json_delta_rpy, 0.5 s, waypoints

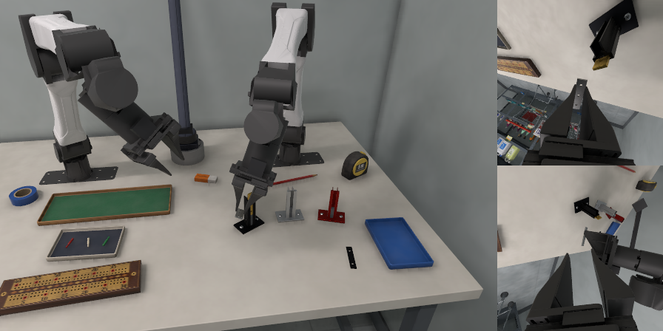R 370 -7 198, 4 64 -77, -54 66 52, 35. L 390 120 96, 32 -38 -87, 30 91 -28, 14. Camera 967 59 548, -85 11 -52, 13 99 -1

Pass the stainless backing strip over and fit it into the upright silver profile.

{"right": {"position": {"x": 1.5, "y": 11.9, "z": -16.0}}, "left": {"position": {"x": -43.4, "y": -66.8, "z": 26.0}, "rotation": {"roll": -18.3, "pitch": -15.1, "yaw": 0.7}, "grip": 0.05}}
